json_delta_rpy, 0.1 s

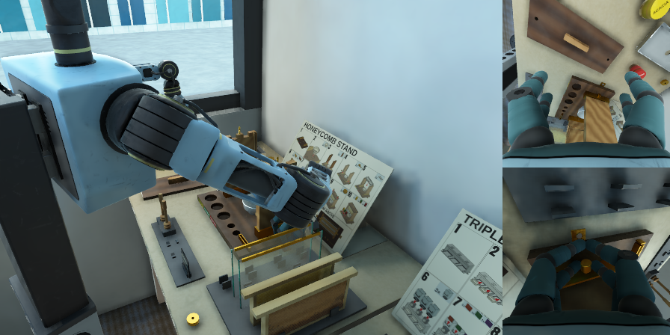R 469 -166 40, -25 26 -93, -90 29 32, 0, tips 19 -8 129, 19 6 129, -19 14 131, -19 -15 131. L 482 349 220, 2 -17 -98, 99 12 0, 107, tips 19 62 131, 19 -62 131, -19 -62 131, -19 62 131. Base. Camera -175 -680 717, 62 62 -48, 71 -70 0

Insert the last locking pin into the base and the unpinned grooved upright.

{"right": {"position": {"x": 0.9, "y": 1.6, "z": -0.2}, "rotation": {"roll": 0.3, "pitch": -0.4, "yaw": 0.0}}}
